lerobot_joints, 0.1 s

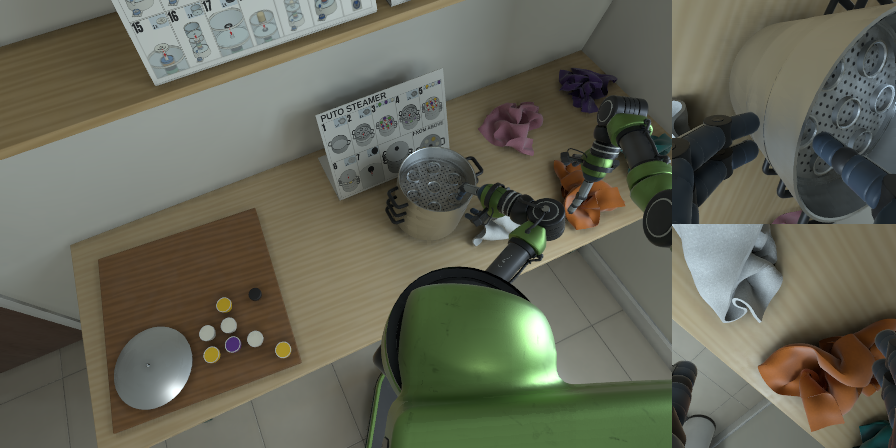R joints -4 58 21 3 -115 4, 695 -173 180, 7 1 -100, 100 0 7, 126, tips 0 -75 146, 12 74 147, -12 74 147. L joints -33 13 89 -69 -92 -102, 570 108 188, 28 39 -88, 51 72 48, 39, tips 0 30 145, 12 -26 146, -12 -26 146. Torso joints 733. Base. Camera 13 306 1131, 41 13 -90, 21 -98 -5
{"right_j1.pos": -4.0, "right_j2.pos": 58.3, "right_j3.pos": 21.1, "right_j4.pos": 2.9, "right_j5.pos": -115.2, "right_j6.pos": 4.3, "right_grip.pos": 100, "right_thumb_x.pos": 0.0, "right_thumb_y.pos": -74.9, "right_thumb_z.pos": 145.6, "right_index_x.pos": 11.5, "right_index_y.pos": 73.6, "right_index_z.pos": 146.7, "right_middle_x.pos": -11.5, "right_middle_y.pos": 73.6, "right_middle_z.pos": 146.7, "left_j1.pos": -32.8, "left_j2.pos": 12.6, "left_j3.pos": 89.4, "left_j4.pos": -68.7, "left_j5.pos": -91.8, "left_j6.pos": -101.7, "left_grip.pos": 31, "left_thumb_x.pos": 0.0, "left_thumb_y.pos": 30.0, "left_thumb_z.pos": 145.0, "left_index_x.pos": 11.5, "left_index_y.pos": -26.1, "left_index_z.pos": 146.2, "left_middle_x.pos": -11.5, "left_middle_y.pos": -26.0, "left_middle_z.pos": 146.4, "t1.pos": 733.0, "forward.pos": 0.0, "left.pos": 0.0, "turn_left.pos": 0.0}

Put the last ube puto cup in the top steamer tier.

{"right_j1.pos": -4.0, "right_j2.pos": 58.3, "right_j3.pos": 21.1, "right_j4.pos": 2.9, "right_j5.pos": -115.2, "right_j6.pos": 4.3, "right_grip.pos": 100, "right_thumb_x.pos": 0.0, "right_thumb_y.pos": -74.8, "right_thumb_z.pos": 145.6, "right_index_x.pos": 11.5, "right_index_y.pos": 73.6, "right_index_z.pos": 146.8, "right_middle_x.pos": -11.5, "right_middle_y.pos": 73.6, "right_middle_z.pos": 146.8, "left_j1.pos": -32.8, "left_j2.pos": 12.6, "left_j3.pos": 89.4, "left_j4.pos": -68.7, "left_j5.pos": -91.8, "left_j6.pos": -101.6, "left_grip.pos": 36, "left_thumb_x.pos": 0.0, "left_thumb_y.pos": 31.7, "left_thumb_z.pos": 145.0, "left_index_x.pos": 11.5, "left_index_y.pos": -30.1, "left_index_z.pos": 146.1, "left_middle_x.pos": -11.5, "left_middle_y.pos": -29.9, "left_middle_z.pos": 146.6, "t1.pos": 733.0, "forward.pos": 0.1, "left.pos": -0.1, "turn_left.pos": 0.0}
